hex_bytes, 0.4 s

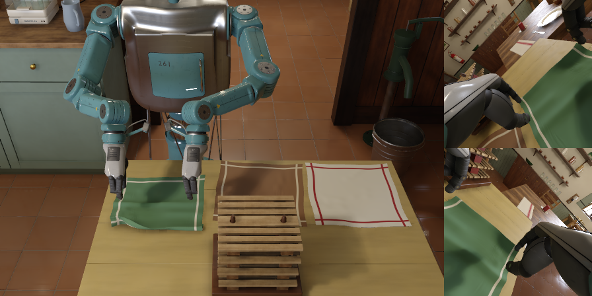R -281 896 932, 0 100 -1, -2 -1 -100, 16, tips 15 25 124, 15 69 126, 6 43 74. L -84 897 931, 0 100 0, 3 0 100, 16, tips 15 -25 124, 15 -69 125, 7 -43 74. Base. Camera 1779, 0 62 78, 100 0 0

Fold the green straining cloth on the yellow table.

7FA77B832800800800D568008008008008008008008008007FF879831800800800D3A800800800800800800800800800800800800
